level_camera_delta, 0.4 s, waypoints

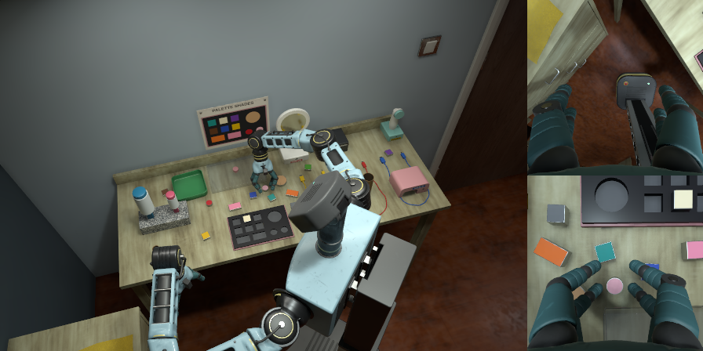R -68 1399 1075, 9 92 -38, -97 0 -23, 37, tips 19 -26 131, 19 27 132, -19 26 131, -19 -26 131. L -308 1192 518, 0 100 0, 52 0 86, 112, tips 19 66 131, 19 -66 131, -19 -66 131, -19 66 131. Base. Camera 1440, -4 78 63, 100 5 0

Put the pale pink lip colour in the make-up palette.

R500516501500500500499t500500500i500500500m500499500r500500500 L500500500500500500500
